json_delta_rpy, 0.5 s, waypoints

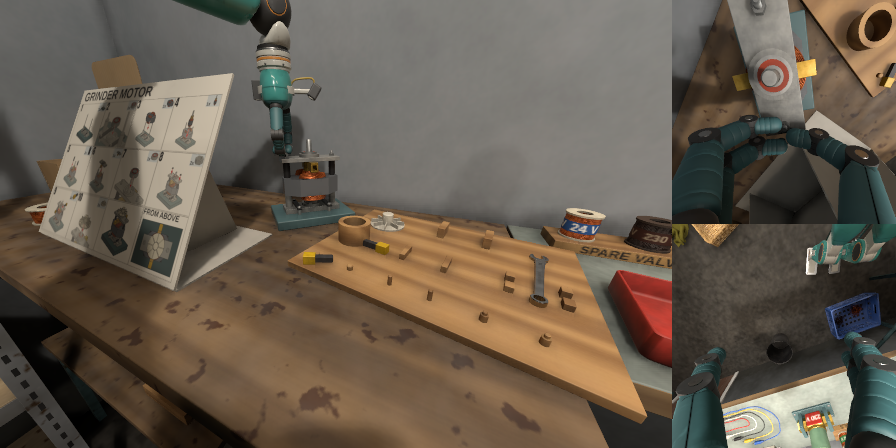R 304 -357 195, 0 0 -100, 0 100 0, 126, tips 0 -75 146, 12 74 147, -12 74 147. L 454 493 141, 0 -1 -100, -63 -78 0, 1, tips 0 11 129, 12 -10 131, -12 -4 129. Base. Head 44 23. Camera 174 65 199, 66 65 -38, 70 -71 0

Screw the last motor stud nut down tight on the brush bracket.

{"right": {"position": {"x": 0.0, "y": 0.1, "z": 0.1}}, "left": {"position": {"x": 0.0, "y": -5.4, "z": 0.0}, "rotation": {"roll": 0.1, "pitch": 0.1, "yaw": 61.1}, "grip": 0.05, "thumb": {"thumb_x": 0.0, "thumb_y": 1.0, "thumb_z": 0.7}, "index": {"index_x": 0.0, "index_y": 0.4, "index_z": 0.5}, "middle": {"middle_x": 0.0, "middle_y": -2.1, "middle_z": 1.7}}}
